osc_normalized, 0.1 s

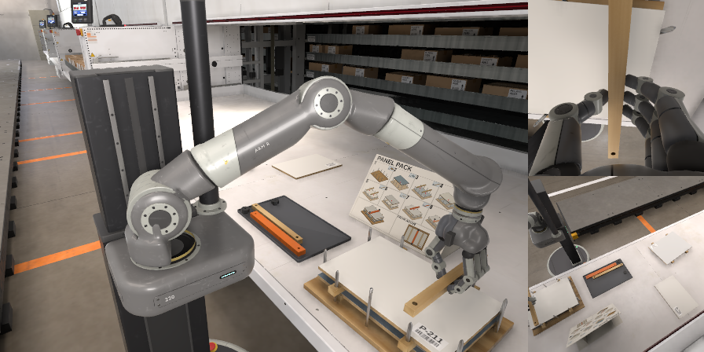R 353 628 748, 0 0 -100, 100 5 -1, 20, tips 0 -23 175, 30 20 178, 0 21 178, -30 21 178. Base. Camera 707 -155 1342, -78 49 -39, 54 84 -1

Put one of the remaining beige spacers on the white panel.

[0.000, 0.000, 0.000, 0.000, 0.000, 0.000, 0.92, 0.000, -0.007, 0.008, 0.000, 0.000, 0.000, 0.000, 0.000, 0.000, 0.000, 0.000, 0.000, -0.002, 0.000, -0.001]
